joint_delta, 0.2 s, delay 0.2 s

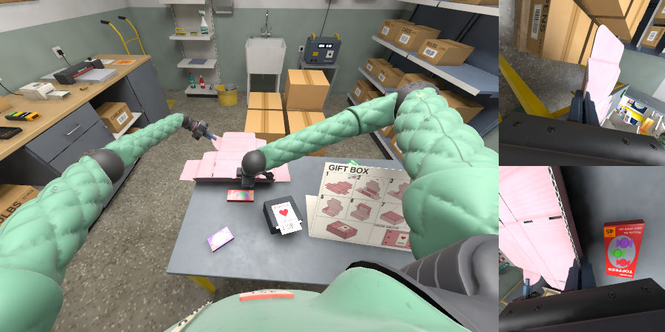R joints 88 44 -116 130 -137 65 21, 617 -106 58, 41 12 -90, -90 21 -38, 3. L joints 70 14 -84 41 128 -73 1, 985 -2 22, -21 -74 -64, -9 -64 77, 2. Torso joints 716. Base. Head -13 47. Camera 143 -20 674, 66 -16 -74, -23 -97 0

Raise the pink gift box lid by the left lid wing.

R500498499499502503499498 L503535495568503553478498 B500500500
